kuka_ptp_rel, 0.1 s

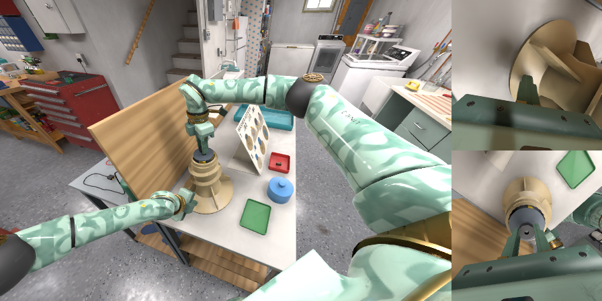R joints 102 26 -101 76 -113 102 -80, 549 -154 1091, 0 -1 -100, -99 -13 0, 29. L joints 73 9 -112 76 59 -33 134, 492 -69 851, 32 -49 -81, 45 -67 59, 0. Torso joints 408. Base. Head -26 41. Camera 119 -37 1454, 68 -34 -65, -44 -90 0

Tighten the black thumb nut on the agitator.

R: PTP_REL {A1 -0.41, A2 -0.28, A3 0.65, A4 -0.46, A5 -0.93, A6 1.10, A7 10.53}
R: GRIP(0.3)
L: GRIP(0.7)
